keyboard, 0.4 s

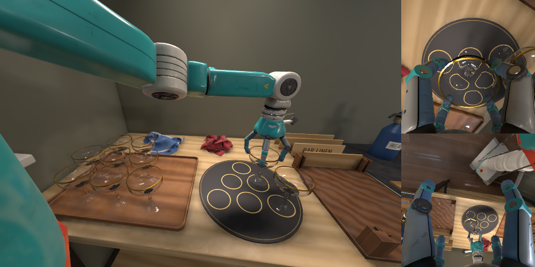R 282 -57 -20, 0 100 0, -74 0 67, 126, tips 0 -73 123, 72 0 123, 0 72 123, -72 0 123. L 207 248 371, 0 100 1, 89 0 -45, 84, tips 0 51 123, 48 0 123, 0 -47 123, -49 0 123. Head 42 25. Camera 381, 0 42 91, 100 0 0

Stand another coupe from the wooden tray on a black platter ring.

L> d1 f13 s3 x15
